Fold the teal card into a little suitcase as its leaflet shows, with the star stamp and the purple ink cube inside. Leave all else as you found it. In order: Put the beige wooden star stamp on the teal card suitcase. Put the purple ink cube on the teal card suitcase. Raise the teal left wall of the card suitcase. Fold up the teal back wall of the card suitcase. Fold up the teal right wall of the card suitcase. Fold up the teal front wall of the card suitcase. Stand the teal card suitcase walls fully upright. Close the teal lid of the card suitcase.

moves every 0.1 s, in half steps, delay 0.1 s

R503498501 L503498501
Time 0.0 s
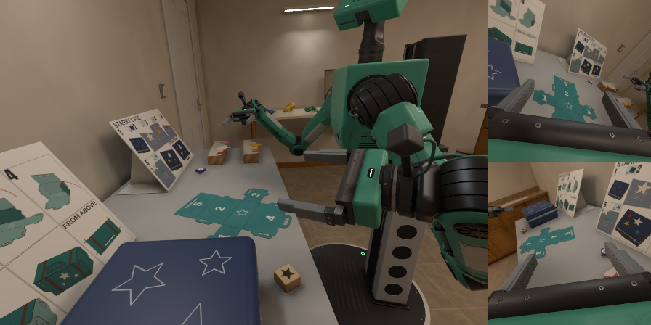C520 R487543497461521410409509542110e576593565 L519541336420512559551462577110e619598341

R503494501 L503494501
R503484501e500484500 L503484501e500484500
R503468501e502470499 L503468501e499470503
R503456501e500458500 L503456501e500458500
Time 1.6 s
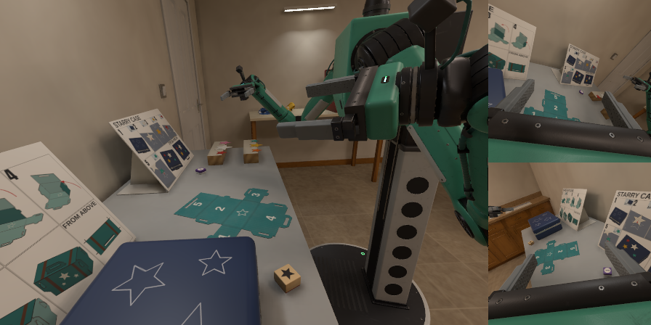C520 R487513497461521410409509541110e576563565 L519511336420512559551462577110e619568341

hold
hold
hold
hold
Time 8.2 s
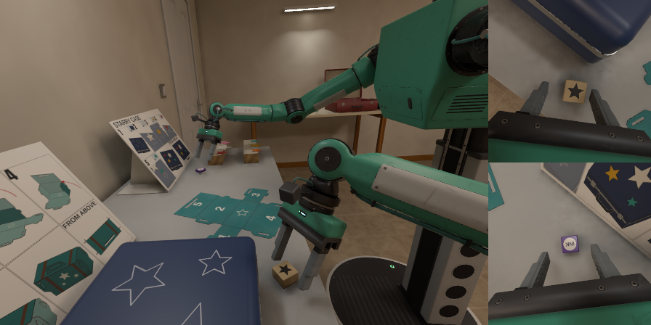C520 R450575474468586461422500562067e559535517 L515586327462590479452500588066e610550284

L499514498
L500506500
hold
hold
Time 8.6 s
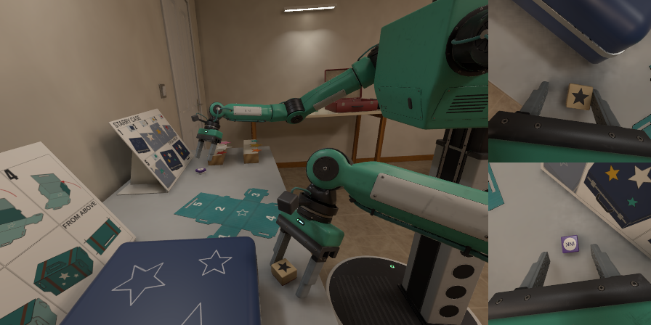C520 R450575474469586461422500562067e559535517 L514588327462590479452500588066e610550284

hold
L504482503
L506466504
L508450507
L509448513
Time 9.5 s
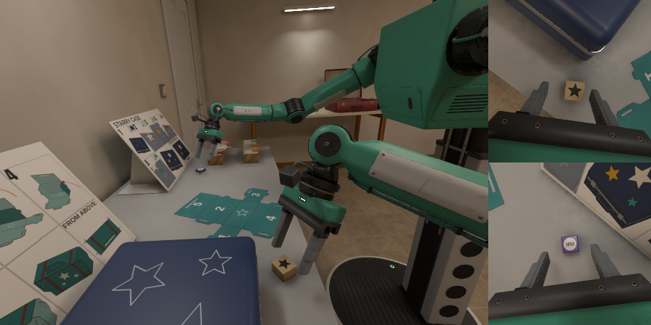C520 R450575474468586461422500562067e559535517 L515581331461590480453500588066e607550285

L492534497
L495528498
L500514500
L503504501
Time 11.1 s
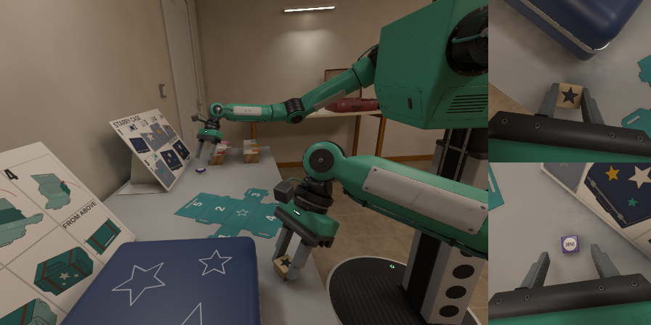C520 R450575474469586461422500562067e559535517 L513584331461590480454500589035e607551285

L496436524500512500500
L485456541500524500500
L476478554500534500500
L472494561500538500500
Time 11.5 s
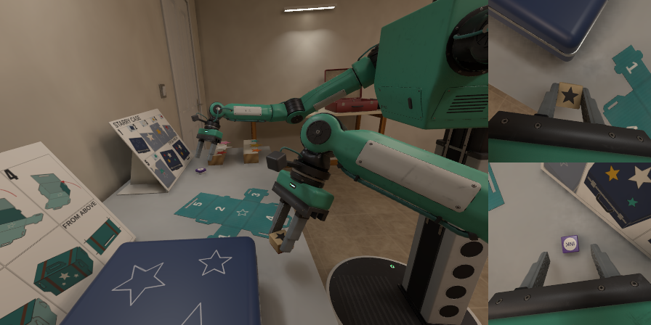C520 R450575474468586461422500562067e559535517 L510574339459590486469500595035e600549286

L472500561501538502500
L474502560501538502500
L474502560501538502500
L474502560500538500500
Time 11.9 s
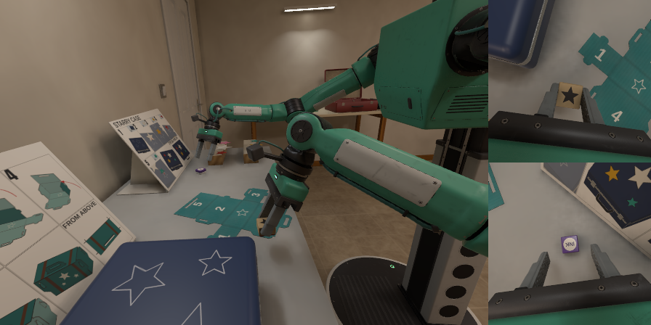C520 R450575474468586461422500562067e559535517 L504575352456590498497500600035e593550290

L474502560500538500500
L476502559501538502500
L476502559501536502500
L475502557500536500500
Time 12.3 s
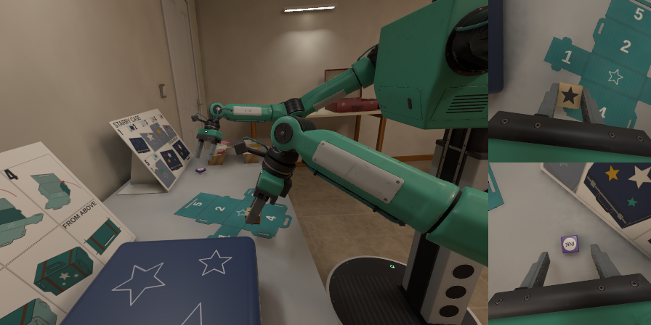C520 R450575474468586461422500562067e559535517 L498576364457590510524501597035e585551295

L474502560500538500500
L475502557500538500500
L479502553503532501500
L486500538503524501500
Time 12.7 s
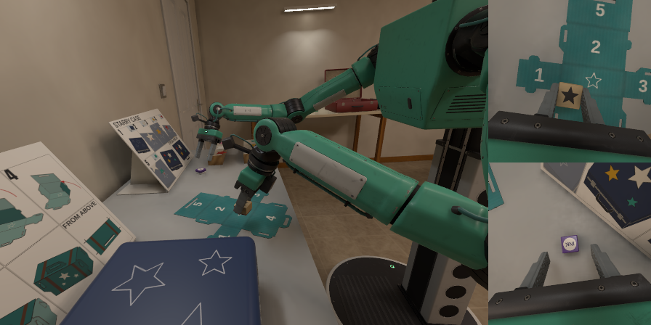C520 R450575474468586461422500562067e559535517 L492577376462590521549500587035e577551301

L492498524500514500500
L498498510500506500500
hold
hold
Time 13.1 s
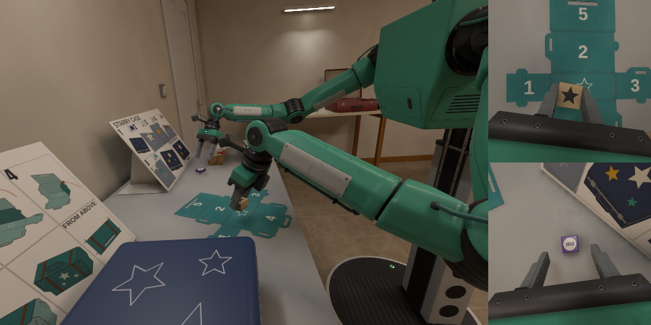C520 R450575474468586460422500562067e559535517 L490577379464590524555500583035e575551303

hold
R498506496502502499500 L499506503
R496514493 L496516506
R493524486500504500500 L495528509
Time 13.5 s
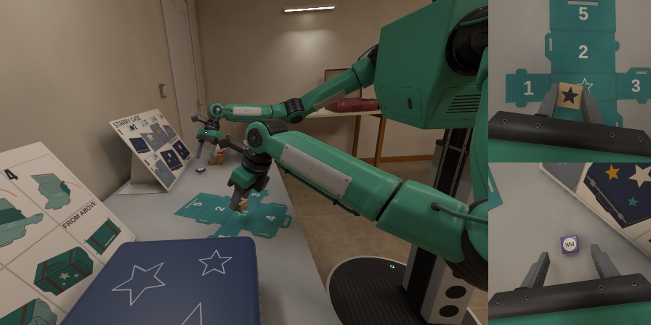C520 R449577474469587461422500563067e558535515 L490579380464590524555500583035e575552304

R492532484498506501500 L495536509
R493534486 L496534506
R496530491500502500500 L501526502
R499522494 L503514501
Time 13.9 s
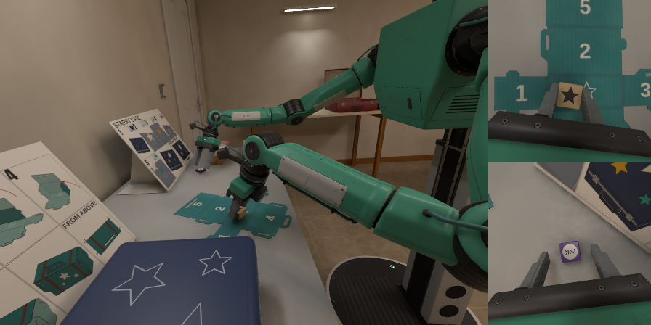C520 R447584471468586462424500565067e557536511 L489586381464590524555500583035e576554305

R500518496 L503508501500500500519
R502510499
hold
hold
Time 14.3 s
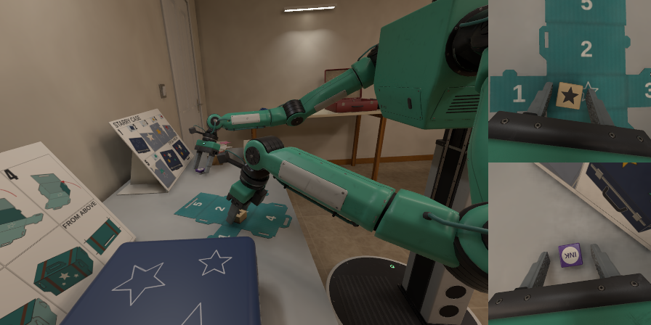C520 R447587470467586462424500565067e557537509 L489588381464590524555500583054e577554305

hold
R503498501
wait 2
R503498501500500500460
R503498501500500500460
R503496501500500500460
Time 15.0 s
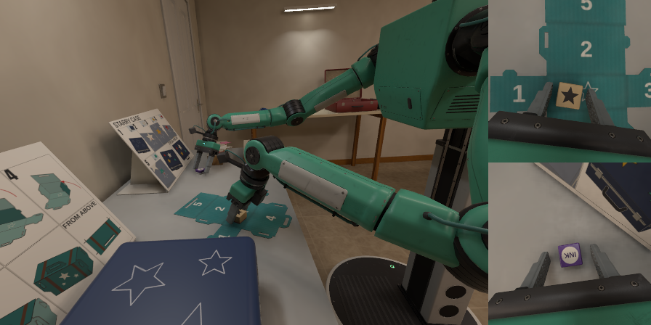C520 R447587470468587462424500565043e557536509 L489588381464590524555500583054e577554305

R503496501500500500477
hold
hold
R504494500 L502496499
R504482500e499500494 L504484498
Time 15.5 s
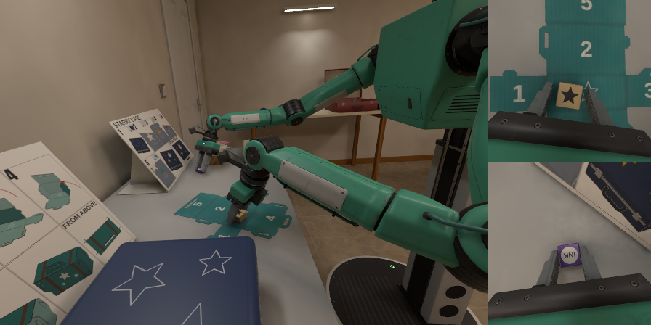C520 R447587470468587462424500565033e557536509 L489588381464590524555500583054e577554305

R505466502 L507466496
R509444500 L511446490e491488495
R514430493 L507436479498498496518
R531444469500498500500 L494454456496492491500
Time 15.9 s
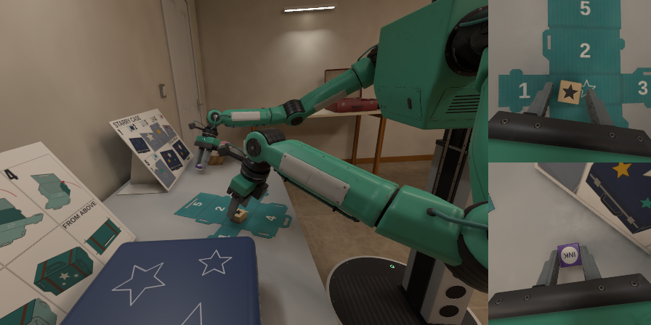C520 R448578470468587462424500565033e557536512 L490580379464590524555500584054e575552303

R545468442500496500500 L477482436495486485500
R555490422500496500500 L464506418494482479500
R561498412500496500500 L459514413493482477500
R566504407500494500500e518536478 L467528434496486482500
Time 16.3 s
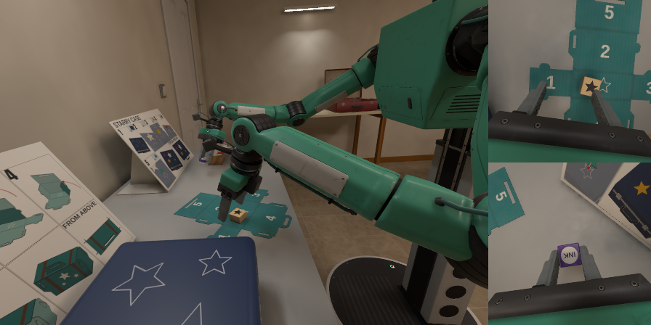C520 R457572456468587462423499564033e561541513 L484577364474595517545497589072e571546301

R566502407498494501500 L478538464497490490500
R567502406497494499500 L486540489
R566502407 L493532504497498499500
R566502407500496500500 L499518507
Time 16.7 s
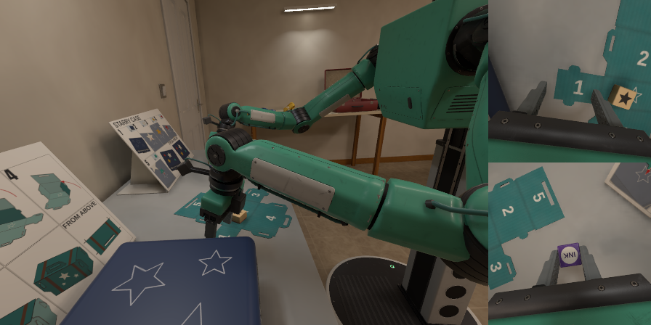C520 R471573436469586460420500560033e565548508 L479585357479597514540495592072e570547303

R564504408500494500500 L502504504
R565502405500494500500e506524454
R566504407499496498500
R564504408499496498500
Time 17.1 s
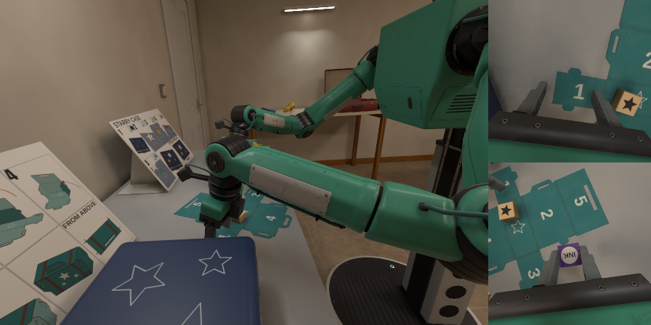C520 R485575416471587459418500558033e566553500 L479587358480597514539495592072e570547303

R562504413500494500500
R550516430
R536526451498498501500
R519532475
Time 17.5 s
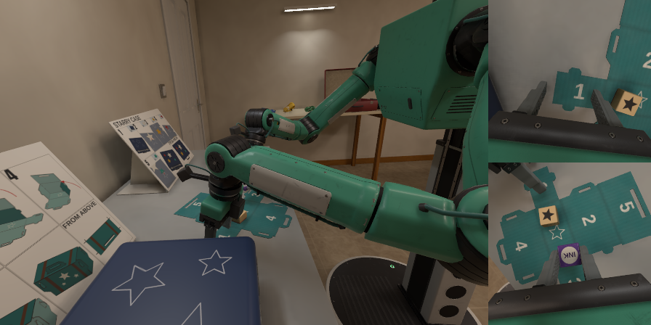C520 R496578399472587459417500555033e568556492 L479587358479597514539495592072e570547303

R507532492
R500518500
R501506502
hold
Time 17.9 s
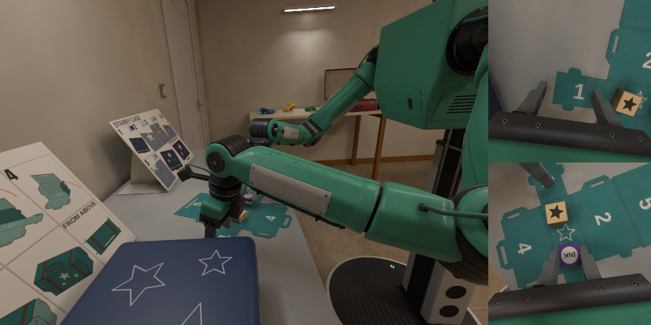C520 R497583397472586458417500555033e570558491 L479587358480597514539496592072e570547303

hold
L503500501
R500504500 L500510504
R496512497 L499522507
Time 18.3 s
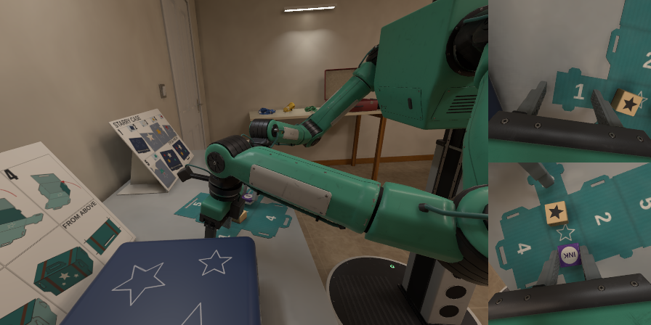C520 R497584396472586458417500555033e570558491 L479588358479597514539495592072e570547304

R496516496 L499520507
R496514496 L498512505
R496512496 L500510504
R496508497 L500508504
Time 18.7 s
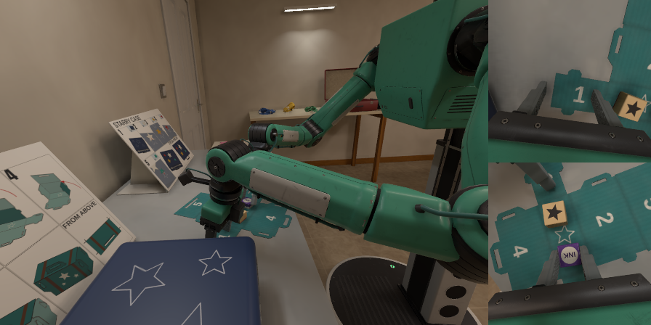C520 R496587395472586458417500555033e570558489 L479590358479597512539497592072e570548305

R498504501
hold
hold
L503504510
R498506501 L505502515
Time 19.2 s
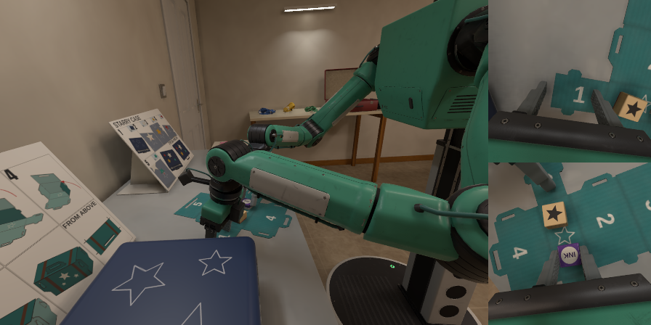C520 R496587395473586458417500555033e569558489 L479590358479597512539497592073e570548305

L507500519
L508500521
L506500517
L505498511
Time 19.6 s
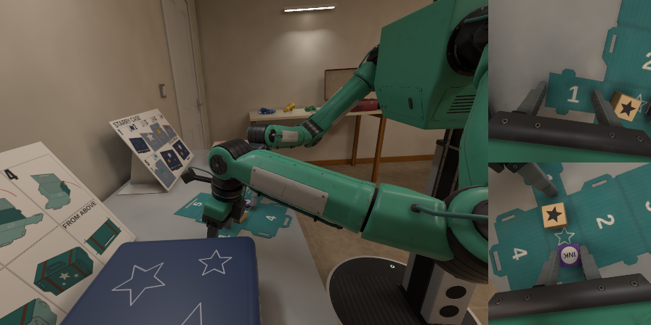C520 R496587395473586458416500555033e569558489 L480590361479597512539497592073e570549305

L503490510498502501500
R502504504 L503480510491502504500
L504470513484500508500
L508464516480500510500
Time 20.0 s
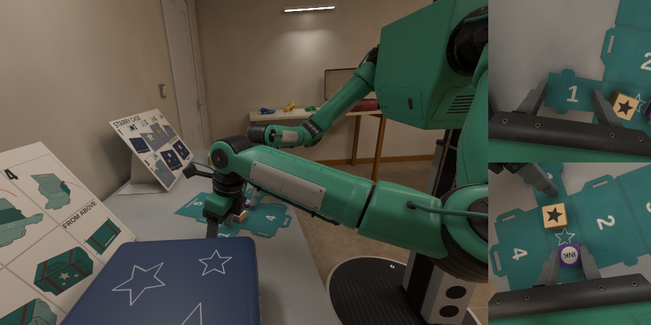C520 R496587395473586458417500555033e569558489 L480586362476597506540504592072e568548306

R501506502 L507462514478500511500
L507466514478500509500
L507474514481500507500
L504480513487500506500
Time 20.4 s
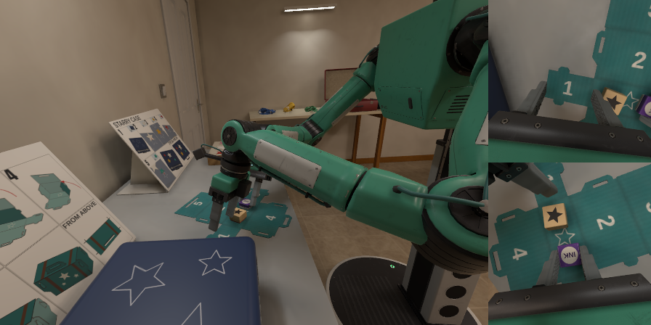C520 R496587395472586458417500555033e569558489 L481580365469595491539521590072e565546308

L501488502498500501500
L496496488509500496482
L490502476520500490500
L488508470528500488500
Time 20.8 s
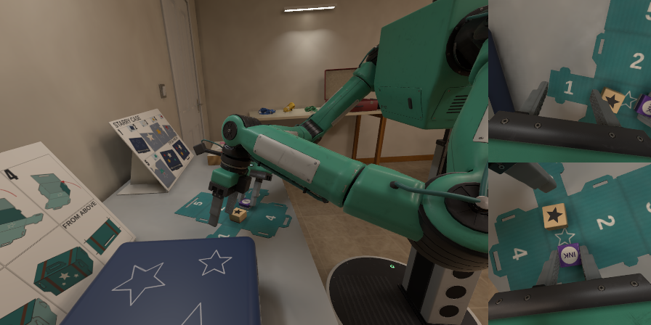C520 R496587395473586458417500555033e569558489 L480579363472596496539515591054e565545306

L488514472530500488500
L491518478531500487500
L494520483531500487500
L495522485531500487500
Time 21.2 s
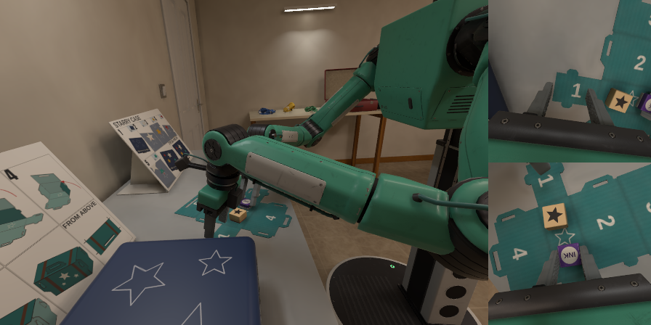C520 R496587395473586458417500555033e569558489 L478583358482597518540490591054e568545303

L499518494528500488500
L503512505524500490500
L508504516517500494500
L511498522509500496500e501512515
